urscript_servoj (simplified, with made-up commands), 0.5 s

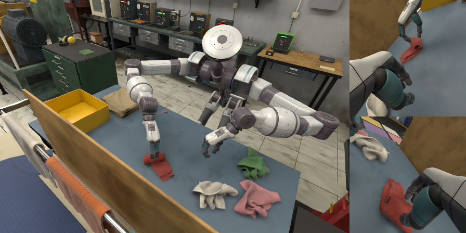R joints 131 39 -95 101 76 -43 24, 822 8 72, 11 11 -99, 69 71 16, 39, tips 21 28 153, 30 88 155, 6 88 155. L joints 120 73 -75 124 83 -63 18, 659 257 105, -1 0 -100, -82 57 0, 20, tips 21 -38 153, 30 -78 154, 6 -79 154. Torso joints 266. Base. Camera 1312 462 825, -65 -45 -61, -60 80 5
right: servoj([2.2789, 0.6830, -1.6561, 1.7672, 1.3185, -0.7564, 0.4113])
right: rq_move(171)
right: set_thumb([0.021, 0.028, 0.153])
right: set_index([0.030, 0.088, 0.155])
right: set_middle([0.006, 0.088, 0.155])
left: servoj([2.1010, 1.2731, -1.3110, 2.1657, 1.4443, -1.0982, 0.3162])
left: rq_move(212)
left: set_thumb([0.021, -0.038, 0.153])
left: set_index([0.030, -0.078, 0.154])
left: set_middle([0.006, -0.079, 0.154])
set_torso([0.266])
set_base([0.000, 0.000, 0.0000])

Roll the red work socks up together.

right: servoj([2.2554, 0.7204, -1.6740, 1.8377, 1.1515, -0.7353, 0.5922])
right: rq_move(168)
right: set_thumb([0.021, 0.027, 0.153])
left: servoj([2.1021, 1.2721, -1.3108, 2.1661, 1.4433, -1.1006, 0.3174])
left: rq_move(211)
left: set_middle([0.006, -0.078, 0.154])
set_base([0.000, 0.000, 0.0002])
